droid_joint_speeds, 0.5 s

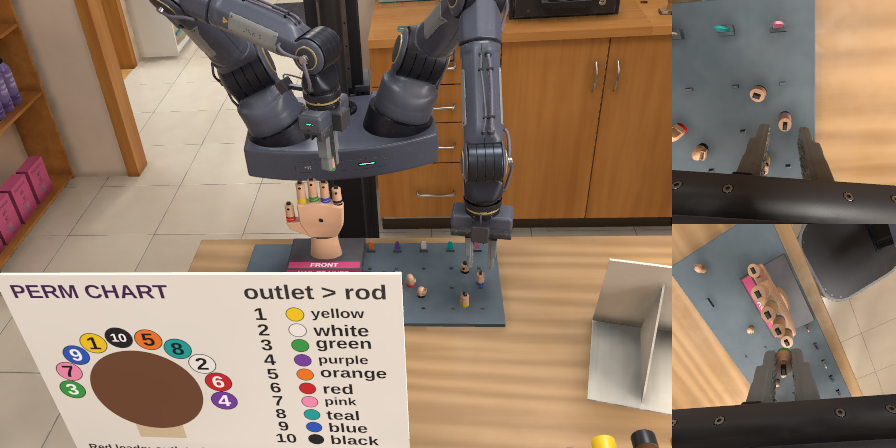R joints -6 37 39 97 -40 73 -1, 415 -10 1058, 1 1 -100, -88 47 0, 15. L joints 1 48 -11 90 -18 42 -10, 518 267 868, -1 0 -100, 26 97 0, 28. Torso joints 561. Camera 1580 64 1737, -81 -5 -58, 0 100 -9

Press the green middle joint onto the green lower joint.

[0.28, -0.13, 0.17, 0.15, -0.02, 0.00, -0.72, 1.00, 0.00, 0.00, 0.00, 0.00, 0.00, 0.00, 0.00, 0.74, 0.000]
